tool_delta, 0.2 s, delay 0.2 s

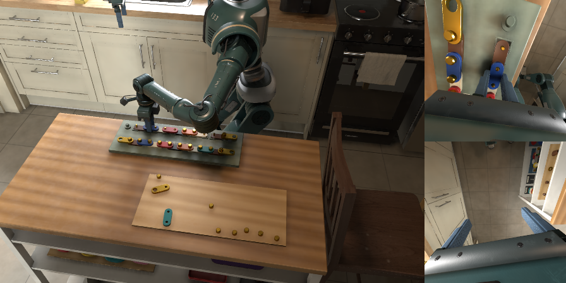R -406 774 1567, 0 100 0, 5 0 -100, 110. L -250 1002 1097, 1 100 0, 16 0 99, 25. Base. Camera 1043, 0 71 71, 100 0 0

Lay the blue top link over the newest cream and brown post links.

R500500500 L500500500500500500515 B500500500
